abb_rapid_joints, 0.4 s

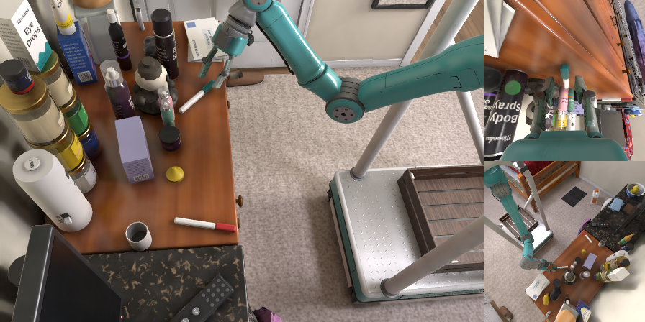R joints 23 39 99 36 -113 -48, 972 -142 1022, 48 39 -79, -71 69 -9, 38. Camera 985 561 1757, -8 -52 -85, -100 8 5
MoveAbsJ [22.5,38.9,99.5,36.2,-113.0,-48.2], vmax, fine, tool0;
g_MoveTo 37.9;

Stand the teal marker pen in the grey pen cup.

MoveAbsJ [22.1,38.4,97.9,35.8,-112.7,-48.6], vmax, fine, tool0;
